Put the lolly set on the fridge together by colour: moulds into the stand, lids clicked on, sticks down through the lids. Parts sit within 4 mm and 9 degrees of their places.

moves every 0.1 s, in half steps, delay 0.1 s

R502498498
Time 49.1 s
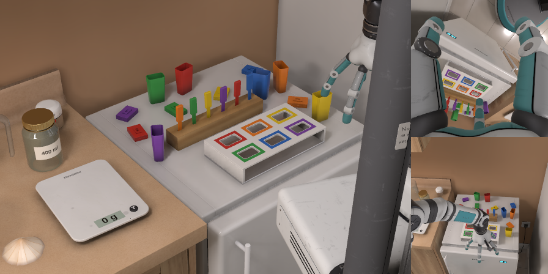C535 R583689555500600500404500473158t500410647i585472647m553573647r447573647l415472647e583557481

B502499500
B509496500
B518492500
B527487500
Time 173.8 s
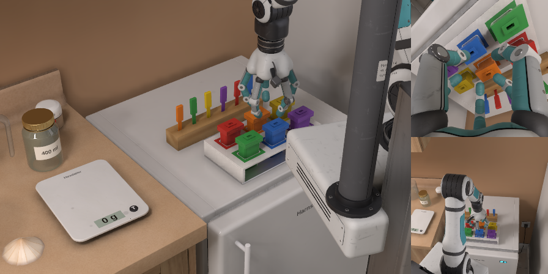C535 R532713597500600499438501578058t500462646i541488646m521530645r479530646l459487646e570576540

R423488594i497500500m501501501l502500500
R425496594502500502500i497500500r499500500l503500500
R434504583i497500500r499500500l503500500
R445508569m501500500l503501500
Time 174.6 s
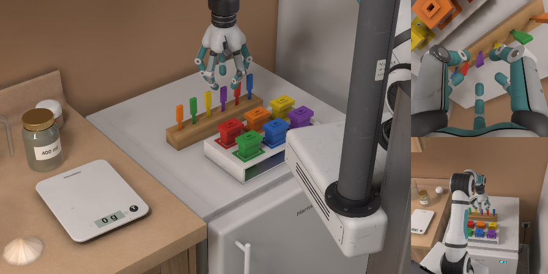C535 R510715623500600500438500578060t500462647i537488646m522530646r478530646l464488646e558592556

hold
hold
Rt500502500i499501500m499499500r501499500l501500500
Rt500506500i496502500m497497500r503496500l505501500
Rt500509500i492503500m495494500r505493500l508502500
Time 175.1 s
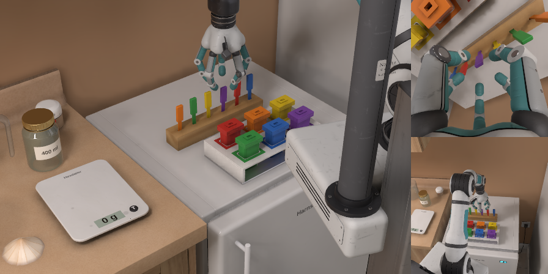C535 R510715623500600500438500578056t500464647i536489646m522530646r479529646l465489646e557592556

Rt500510500i490503500m494492500r506492500l510503500
Rt500511500i489503500m493491500r507491500l511504500
Rt500505500i490503500m494492500r503496500l505502500
Rt500504500i495501500m497496500r503496500l505502500
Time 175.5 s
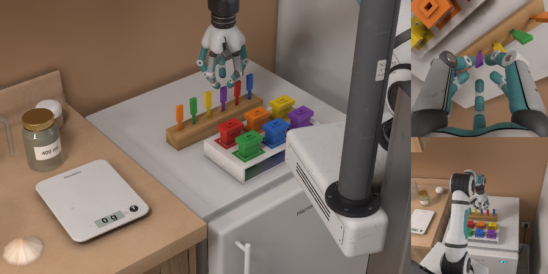C535 R510715623500600500438500578033t500476647i524492647m514520647r485520647l476492647e557592556

Rt500502499i498501499m499499499r501498499l502501499
Rt500507498i494502497m496495497r505493497l508503497
Rt500501500i499500500m501500500r500499500l501500500
R504502498t500503498i495501498m498496498r503496498l504501498
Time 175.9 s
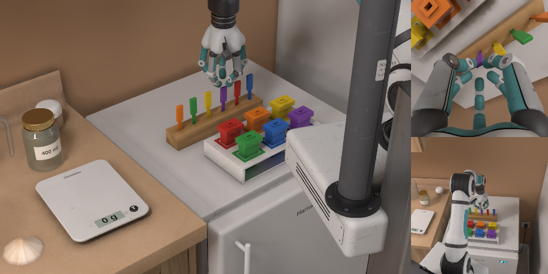C535 R510715623500600500438500578023t500481646i519494645m512517645r488516645l481494645e557592556

R504514496500502500500t500497501i501500502m501501502r499501502l498499502
R504528494500504500500t500498501i501500501r499501501
R502534496
R502530498
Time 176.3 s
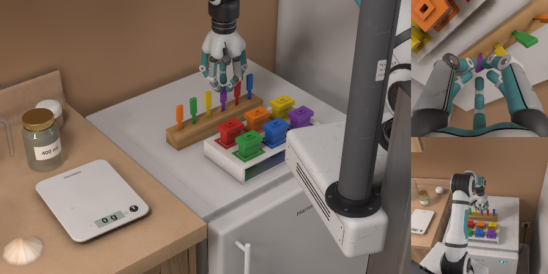C535 R510721623500600500439500579027t500479647i520494646m513518647r487517646l479493647e556594558

R502516498
hold
hold
hold
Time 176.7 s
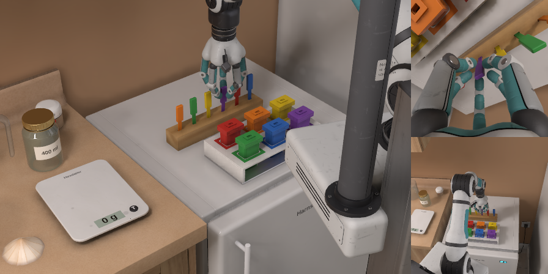C535 R510723622500600500439500579027t500479647i520493646m513518647r487517646l479493647e556595559

Rt500502500i499500500m499498500r501499500l503501500
Rt500505500i496501500m497495500r503496500l506502500
Rt500505500
Rt500505500i495502500m496495499r503496500l506502499
Rt500505500i495502500m496495499r503496500l506502499
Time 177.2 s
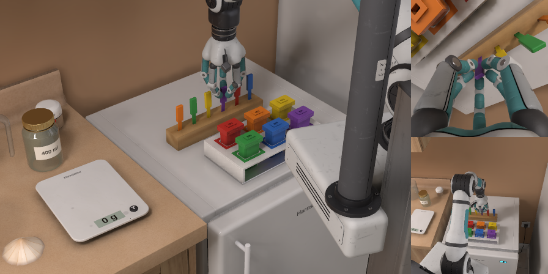C535 R510723623500600500439500579018t500483647i517494647m510514647r490514647l484495647e556595559

Rt500505500i495502500m496496500r503496500l506502500
Rt500505500i500500499m499500500r503496500l501500500
Rt500505500m500500499r500500499l501500498
Rt500505500i500500499
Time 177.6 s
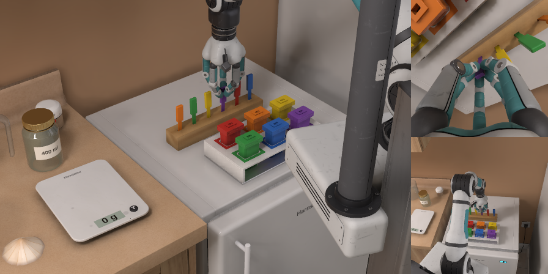C535 R510723623500600500439500579010t500489647i516494648m508512648r492511648l485495648e556595559

Rt500502498i495502498m497495498r503495497l507503497
Rt500507495i486504493m492488493r509487493l515505493
Rt500512491i480507488m487482487r513481487l521507488
R502496498t500515491i478507486m487482486r513481486l523508485
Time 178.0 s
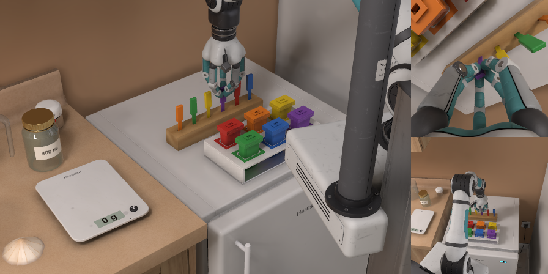C535 R510723623500600500439500579007t500491646i515495647m507510647r493510646l487495647e556595559

R502484498t500514491i478508486
R502470498r512483487l522507485
R502450500m489483487
R508434496
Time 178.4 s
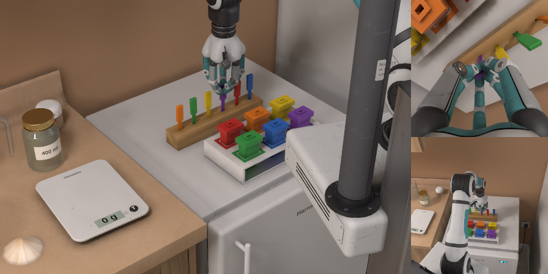C535 R510719622500600500439500579005t500491646i515495647m506510646r493510646l487496647e557592557

R539424482
R574422468r511483487l522505486
R596426457i483509488m491481487r512485487l514505490
R607434451
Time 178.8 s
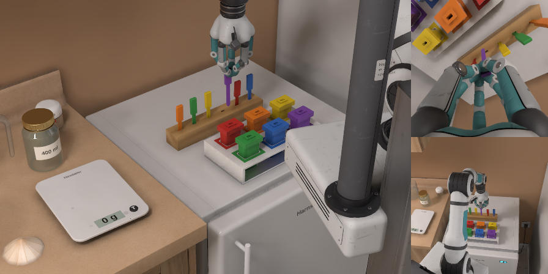C535 R520703618500600500439500579003t500492645i511494645m505511646r494507645l495498643e568580546

R611440449
R609442451m492480487
R602448455
R590458458
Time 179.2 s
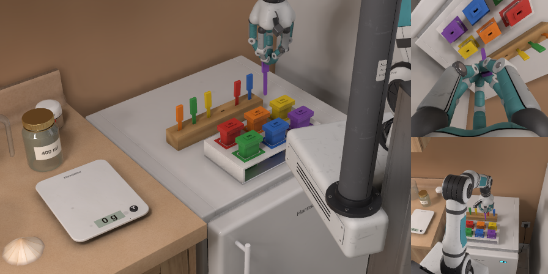C535 R542691608499600500439499579004t500491646i511493645m505511646r494508645l494499643e582569531

R568476469m489481486
R545490480
R522498491
R508500496
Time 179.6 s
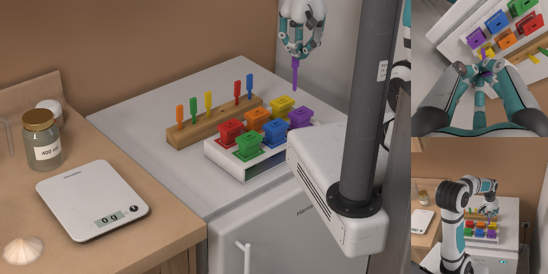C535 R555687602499600500439500579005t500491646i511493645m505511646r494508645l494499643e587567524

hold
hold
hold
hold
R508512498502490502500
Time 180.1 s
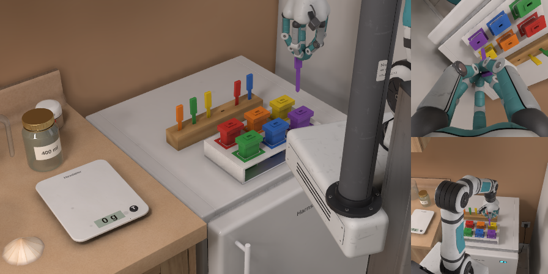C535 R555687602500600500439500579005t500491646i511493645m505511646r494508645l494499643e587567524

R514528501502480504500
R520542501504472506500
R520548499504468506500
R514544499504476504500
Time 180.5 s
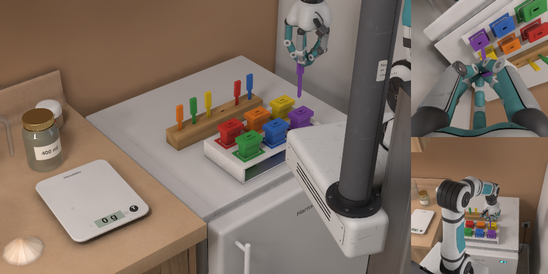C535 R558694602497600501427497569005t500491646i511493645m505511646r494508645l494499643e587568527

R508536498502488502500
R504526498
R502516498
R502512498
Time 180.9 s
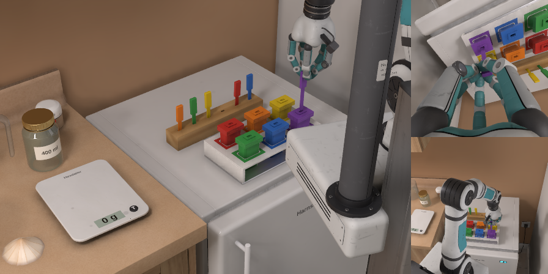C535 R559701602495600502422495562005t500491646i511493645m505511646r494508645l494499643e586569531

R502510498
R502506498
hold
hold
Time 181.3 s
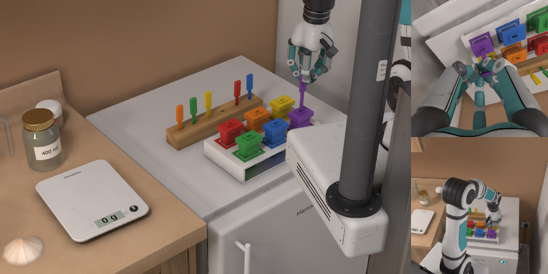C535 R559703602495600502422495562005t500491646i511493645m505511646r494508645l494499643e585569532

hold
R502516500
R502534500
R502550498
R502554498
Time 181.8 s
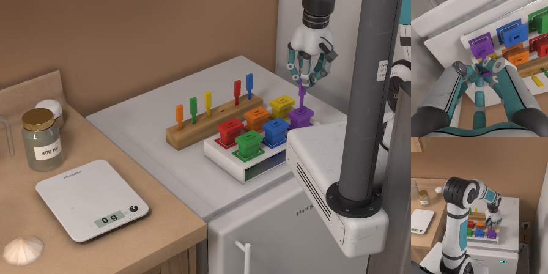C535 R559708603495600502422495562005t500491646i511493645m505511646r494508645l494499643e584571537

R502546498
R502532498
R502514498
hold
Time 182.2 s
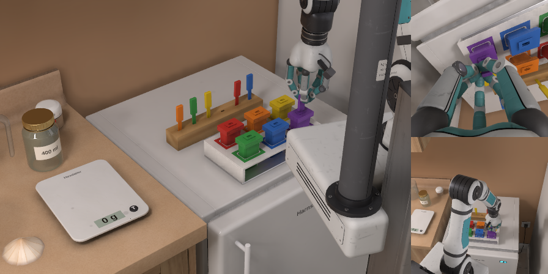C535 R559717602495600502422495562004t500491646i511493645m505511646r494508645l494499643e582574542

hold
hold
Rt500505496i493505495m496490494r506492494l505501497
Rt500498501i502502502m502499501r499501501l496498503
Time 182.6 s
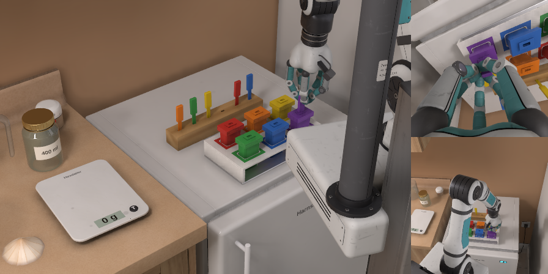C535 R559717602495600502422495562005t500491646i511493645m505511646r494508645l494499643e582574542

R502500498t500496500i504501501m503501500r498503501l494498503
R502498498t500497500i504502500m503501500l494498502
Rt500498499i503502499m502501499r499501499l495498501
R502492498t500498500i503501500m502501500r499501500l496499501
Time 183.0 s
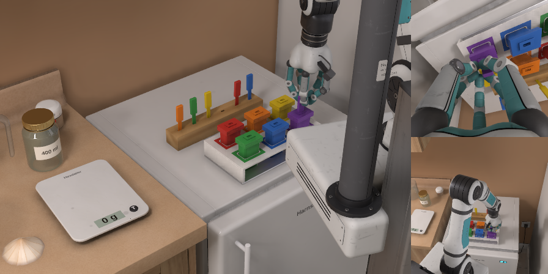C535 R559717603495600502422495562013t500486647i515493646m507513647r492512647l489497645e582574542

R504474498t500495500i506500500m504504500r497504500l494498501
R500456504t500493500i509499500m506506500r496506500l492498501
R477450529500506500500m505504500
R451458558498510498500i503500500m502501500r498503500
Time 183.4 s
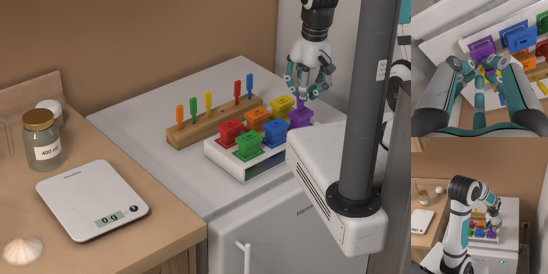C535 R558711603495600502422495563024t500480647i522492646m512517646r489515646l482495646e583572538

R432480579498514496500i499500500
R424500588498516496500i497501500
R421514590498516498500l500499500
R424518588500516498500i498501500
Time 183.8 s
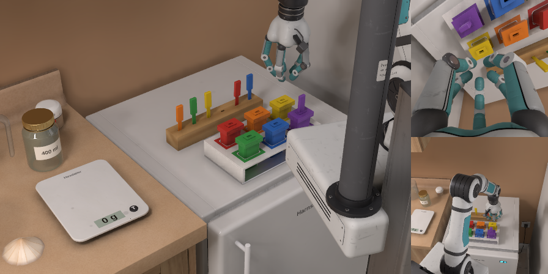C535 R543708621498600501429498571027t500479646i522493646m513518646r487517646l480494647e574581551

R432522579500516498500
R443522563500512500500
R464524542500508500500
R483522521
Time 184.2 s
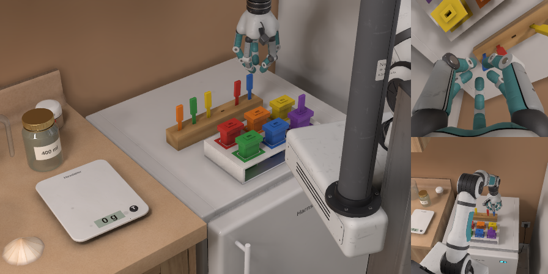C535 R529713637500600500437500578027t500479646i521493646m513517646r487517646l480493647e566593562

R498512506
R502502500
hold
hold
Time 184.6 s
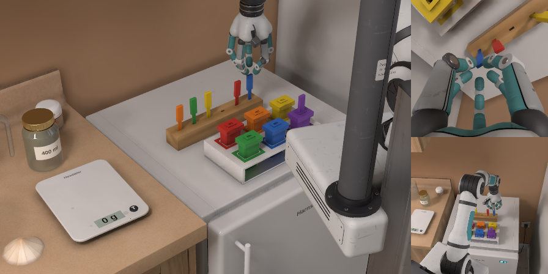C535 R527715638500600500438500578027t500479646i521493646m513517646r487517646l480493647e565594563

R502514496500504500500
R502530494
R502536494
R502528498502502502500
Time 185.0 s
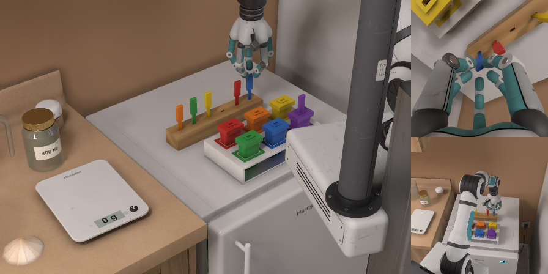C535 R527720638500600500439500579027t500479646i521493646m513517646r487517646l480493647e564596565

R502516498
hold
hold
hold
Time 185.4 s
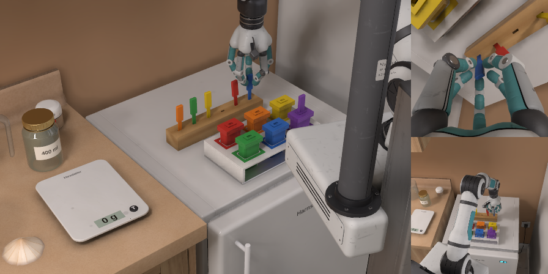C535 R527723638500600500440499580027t500479646i521493646m513517646r487517646l480493647e564597566

Rt500503500i498501500m498498500r502497500l503501500
Rt500505500i496501500m497496500r503496500l505502500
Rt500505500
Rt500505500i496501500m497496500r503496500l505502500
Rt500505500i496501500m497496500r503496500l505502500
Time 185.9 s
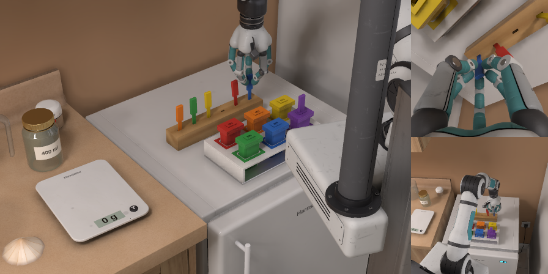C535 R527723638500600500440499580018t500483647i518494646m510514647r490514647l484495647e564597566

Rt500505500i496501500m497496500r503496500l505502500
Rt500505500i501500500m497496500r503495500l501500500
Rt500505500i500500499m500499499r500500499l500500499
Rt500505500i500500499m500500499
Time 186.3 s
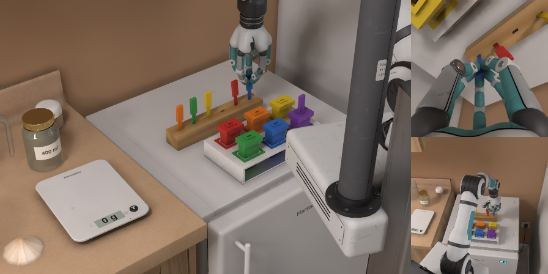C535 R527723638500600500440499580009t500489647i517494647m508511648r492511648l486495648e564597566

Rt500503497i493503497m496494496r505494496l509503496
Rt500508494i485505492m490486491r510485491l517505491
Rt500513491i479507488m486480486r514479486l523507486
R504490498t500514491i479507487r513481486l522507485
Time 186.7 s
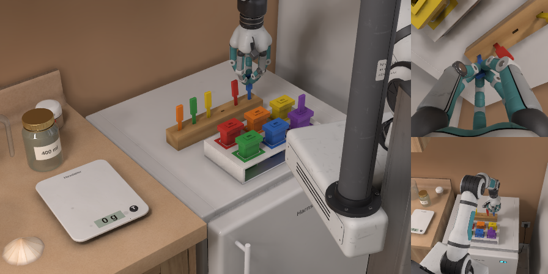C535 R527723638500600500440499580006t500491646i516495646m507510646r493510646l487496647e564597566

R504476498
R502458498
R502442498m489483487
R507430478
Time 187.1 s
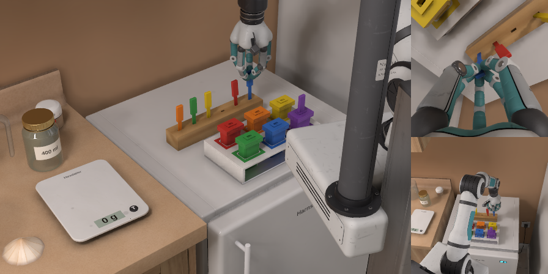C535 R527717638499600500440499580005t500491646i515494646m506509646r494509646l487496647e565593563

R515424443
R523424409
R527430391
R530436385498498498500
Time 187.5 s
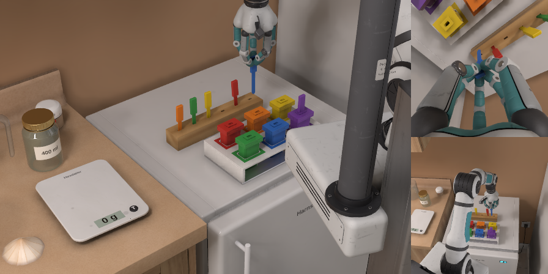C535 R530702624499600501440499580005t500491646i515494646m506509646r494509646l487496647e572579547

R530440383
R528446387
R525452395
R522466415
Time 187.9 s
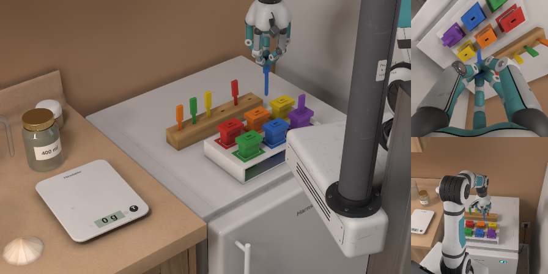C535 R536690600500600501439499579005t500491646i515494646m506509646r494509646l487496647e581568525

R515484443r511483487
R510496468
R505500486
hold
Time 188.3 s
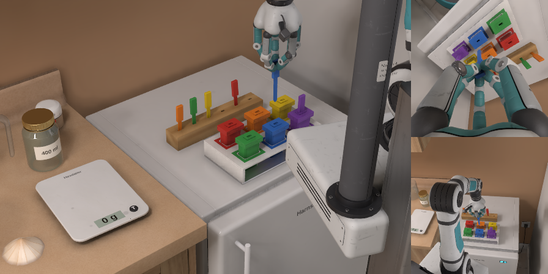C535 R538686589500600501439500579005t500491646i515494646m506509646r494509646l487496647e585566519

hold
hold
Rt500515490i480508487m490482487l522506486
R502502500
R506514498500498502500
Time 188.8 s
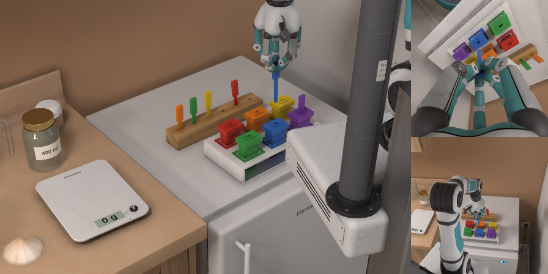C535 R538687589500600500439500579005t500491646i515494646m506509646r494509646l487496647e585566519

R508528494502496504500
R510540493502494504500
R510548493502494504500
R508544494502496504500
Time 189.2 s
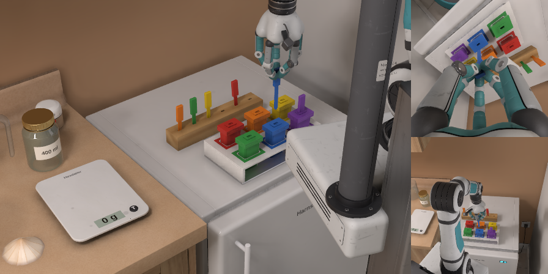C535 R540694588498600501436498577005t500491646i515495646m506509646r494509646l487496647e583567522

R506532496
R504520498
R502514500
R502512500
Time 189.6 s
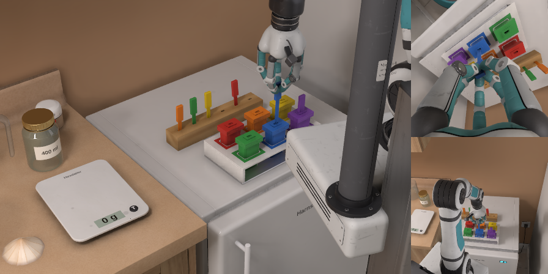C535 R540700588497600501436497576005t500491646i515495646m506509646r494509646l487496647e582568525

R502510498
R502506498
hold
hold
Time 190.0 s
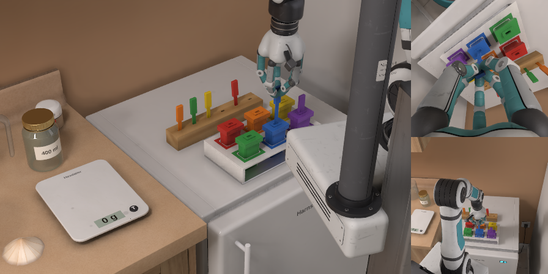C535 R540703588497600501436497576005t500491646i515495646m506509646r494509646l487496647e581568526

hold
R504516498
R502534498
R502550498
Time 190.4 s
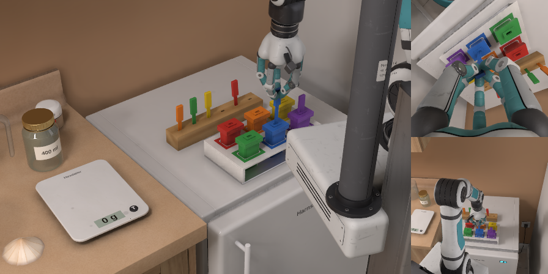C535 R540706588497600501436497577005t500491646i515495646m506509646r494509646l487496647e579569528

R502554500
R504546500
R504532498m491482487l523505485
R504516498
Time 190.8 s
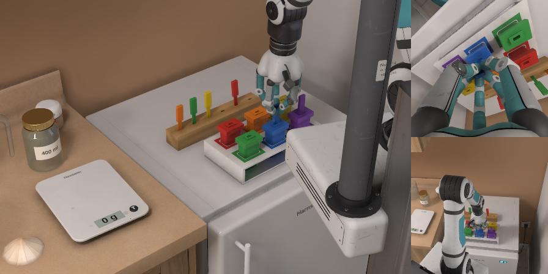C535 R540716588497600501436497577005t500491646i515495646m506509646r494509646l488495647e575572535

R502504498
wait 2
R502500498t500511493i484506491m493486491r508487491l517504490
R502498498t500504498i494502497m498495497r503495497l506501497
Rt500499500i501500500m500501500r500501500l499500500
